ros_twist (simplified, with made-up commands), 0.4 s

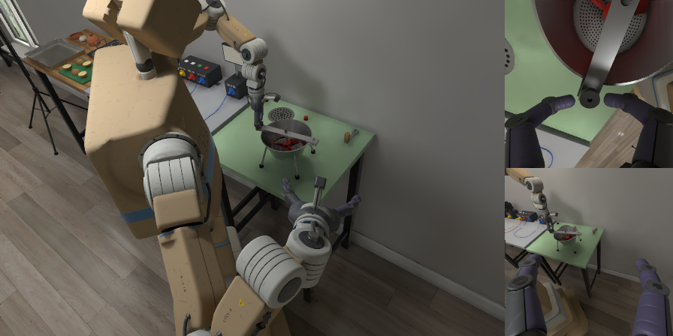R 302 -302 465, 44 80 -41, 84 -53 -12, 126, tips 0 -74 146, 0 74 147. L 325 356 152, 0 0 -100, -39 -92 0, 35, tips 0 27 130, 0 -25 130. Base. Camera 97 -765 1046, 11 70 -70, 96 -25 -10

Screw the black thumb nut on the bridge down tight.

right_twist: {linear: {x: 0.000, y: 0.000, z: 0.000}, angular: {x: 0.00, y: 0.00, z: 0.00}}
right_gripper: {position: 0.126}
right_thumb: {thumb_x: 0.000, thumb_y: 0.000, thumb_z: 0.000}
right_index: {index_x: 0.000, index_y: 0.000, index_z: 0.000}
left_twist: {linear: {x: -0.001, y: 0.000, z: -0.001}, angular: {x: -0.02, y: 0.00, z: 2.00}}
left_gripper: {position: 0.034}
left_thumb: {thumb_x: 0.000, thumb_y: -0.003, thumb_z: 0.000}
left_index: {index_x: 0.000, index_y: 0.000, index_z: 0.000}
cmd_vel: {linear: {x: 0.000, y: 0.000}, angular: {z: 0.000}}
